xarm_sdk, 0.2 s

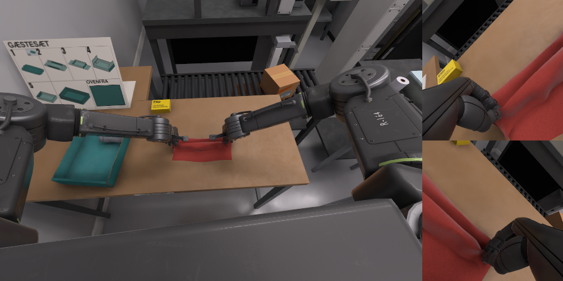R 470 -115 830, -21 0 -98, 98 -4 -21, 0, tips 15 35 103, 18 46 106, 7 45 106, -11 39 103, -23 41 92. L 481 98 833, -22 3 -98, -97 11 22, 0, tips 15 -39 102, 19 -47 106, 7 -43 104, -10 -39 102, -23 -41 92. Base. Head -7 60. Camera 121 -8 1471, 49 -6 -87, -12 -99 0
right.set_servo_cartesian([470.3, -115.4, 830.1, -167.9, 0.4, 87.6])
right.set_gripper_position(0)
right.move_thumb(15.2, 35.0, 103.4)
right.move_index(18.4, 45.8, 105.5)
right.move_middle(7.4, 45.1, 105.6)
right.move_ring(-10.7, 39.1, 102.6)
right.move_little(-23.1, 40.8, 91.5)
left.set_servo_cartesian([481.0, 98.5, 833.4, 167.2, 0.0, -96.5])
left.set_gripper_position(0)
left.move_thumb(15.0, -39.3, 102.0)
left.move_index(18.5, -46.9, 105.8)
left.move_middle(6.9, -43.3, 104.4)
left.move_ring(-10.4, -39.5, 102.5)
left.move_little(-23.3, -40.8, 91.8)
base.move(0.0, 0.0, 0.0)
head.move(-6.8, 60.2)

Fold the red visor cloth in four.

right.set_servo_cartesian([473.8, -115.4, 822.3, -174.1, 0.3, 86.9])
right.move_thumb(19.1, 70.3, 80.0)
right.move_index(16.3, 24.0, 93.8)
right.move_middle(3.8, 32.2, 98.7)
right.move_ring(-10.7, 39.9, 102.6)
right.move_little(-23.0, 40.7, 91.5)
left.set_servo_cartesian([485.2, 99.1, 824.0, 173.7, -0.1, -96.3])
left.move_thumb(18.6, -69.9, 80.8)
left.move_index(15.6, -23.3, 93.7)
left.move_middle(4.5, -34.0, 99.2)
base.move(0.0, -0.2, 0.0)
